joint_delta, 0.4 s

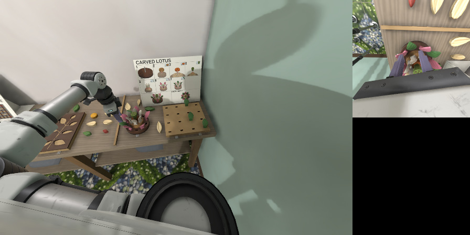R joints -97 102 92 98 75 83 57, 602 376 917, 5 -5 -100, 84 55 1, 38. Torso joints 601. Base. Camera 246 12 1390, 64 10 -76, 16 -99 0

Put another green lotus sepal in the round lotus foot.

R567507466562485529622510 B500500500
